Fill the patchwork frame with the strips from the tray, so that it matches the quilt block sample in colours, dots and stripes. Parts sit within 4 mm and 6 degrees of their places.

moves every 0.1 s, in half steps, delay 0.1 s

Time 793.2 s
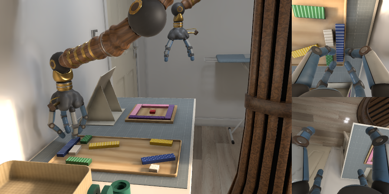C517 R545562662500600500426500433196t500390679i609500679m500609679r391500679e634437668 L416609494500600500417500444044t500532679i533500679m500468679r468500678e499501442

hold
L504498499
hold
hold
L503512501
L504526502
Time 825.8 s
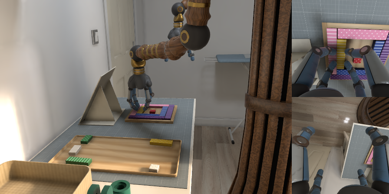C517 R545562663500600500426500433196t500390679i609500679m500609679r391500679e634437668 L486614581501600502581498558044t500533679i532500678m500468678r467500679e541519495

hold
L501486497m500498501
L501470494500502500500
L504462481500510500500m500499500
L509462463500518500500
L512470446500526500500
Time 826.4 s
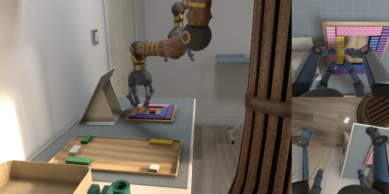C517 R545562663500600500426500433196t500390679i609500679m500609679r391500679e634437668 L487606578501600502585498553046t500533679i532500679m500467679r467500679e543519489

L515480432500532500500
L514488428500534500500
L515492429500536500500e507500435
L515496429500536500500
L515500429500534500500
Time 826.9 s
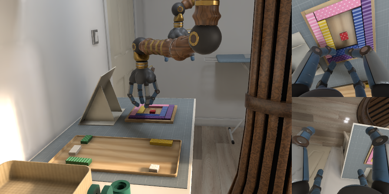C517 R545562663500600500426500433196t500390679i609500679m500609679r391500679e634437668 L491603559501600502598498522046t500533679i532500679m500467679r467500679e546520470

L514502428498534501500
L515500429498534501500
L516500431500534500500
L516500431500534500500
L515500429500534500500
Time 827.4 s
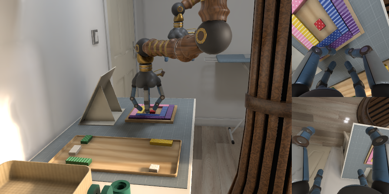C517 R545562663500600500426500433196t500390679i609500679m500609679r391500679e634437668 L495603541500600502599500489046t500533679i532500679m500467679r467500679e549516451

L515500429500534500500
L515500429500534500500
L515500429500534500500e491474433
L516500431499534498500e487472434
L516500431500534500500
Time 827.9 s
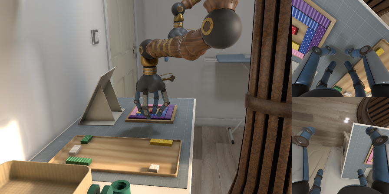C517 R545562663500600500426500433196t500390679i609500679m500609679r391500679e634437668 L500603522501600501590500457046t500533679i532500679m500467679r467500679e548509431

L516500431500536500500
L515500429498536501500
L516500431500534500500
L518500430500534500500e479456437
L515504429500534500500e474454440
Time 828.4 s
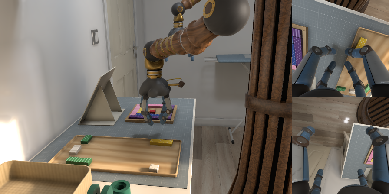C517 R545562662500600500426500433196t500390679i609500679m500609679r391500679e634437668 L504603503500600500571500429046t500533679i532500679m500467679r467500679e545498413

L515508432500532500500e476454446
L515514439500530500500
L513516448500526500500
L510520464500516500500
L505520479500510500500
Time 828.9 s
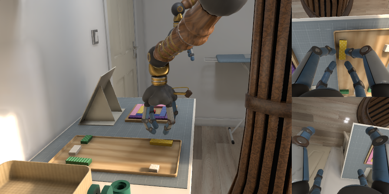C517 R545562662500600500426500433196t500390679i609500679m500609679r391500679e634437668 L507607488500600500551500414046t500533679i532500679m500467679r467500679e540489402

L503512491
hold
hold
L502498499
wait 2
L503500501
hold
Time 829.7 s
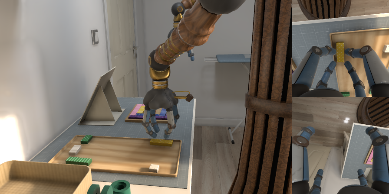C517 R545562662500600500426500433196t500390679i609500679m500609679r391500679e634437668 L508609487500600500549500413046t500533679i532500679m500467679r467500679e540488401

hold
L502498499
hold
L499508498
L497522499
L496528501500498500500
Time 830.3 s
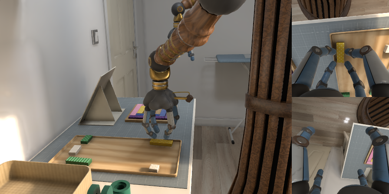C517 R545562662500600500426500433196t500390679i609500679m500609679r391500679e634437668 L507611487500600500549500413046t500533679i532500679m500467679r467500679e539489402

L499528498
L502522499500500500500
L502514499
hold
L501502497
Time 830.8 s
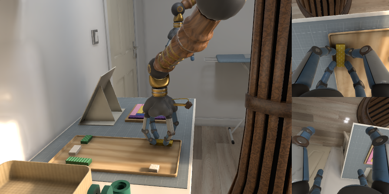C517 R545562662500600500426500433196t500390679i609500679m500609679r391500679e634437668 L507616487500600500549500413046t500533679i532500679m500467679r467500679e540491405

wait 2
Lt500498500i498500500m499502500r503500500
Lt500496500i496500500m499508500r505500500
Lt500496500m500510500r505500500
Lt500496500i496500500m500505500r505500500
Lt500499500i499500500m500502499r503499499
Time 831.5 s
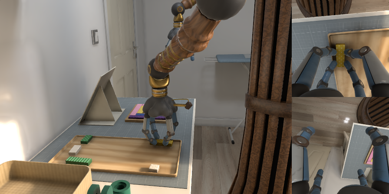C517 R545562662500600500426500433196t500390679i609500679m500609679r391500679e634437668 L507616487500600500549500413038t500529679i529500679m500472680r470501679e540491405

Lt500498498i496500498m499504497r505499497
L502500499
Lt500497499i495500498m499506498r506499498
Lt500497500
hold
hold
